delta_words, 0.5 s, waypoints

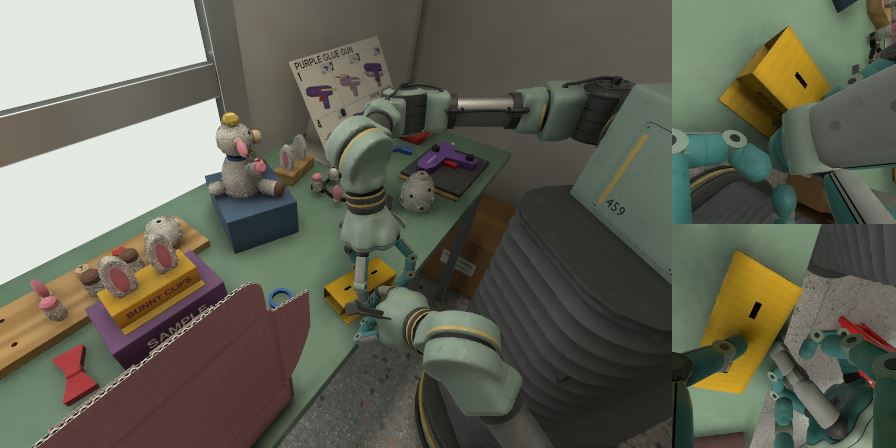R 81 452 358, 18 95 -24, 56 -30 -77, 73, tips 0 -44 146, 39 22 146, -39 22 146. L 84 502 353, -28 64 71, -24 -77 59, 12, tips 0 -3 145, 17 -10 108, -17 -10 108. Base. Camera 516, 1 66 75, 100 -2 0

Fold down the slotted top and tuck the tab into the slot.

R right 1 up 2 near 2 tipnear 1 open 2t500495501i500500500m500500500 L down 6 near 1 tipaway 0 close 2t500504503i500500500m500500501 B500499500
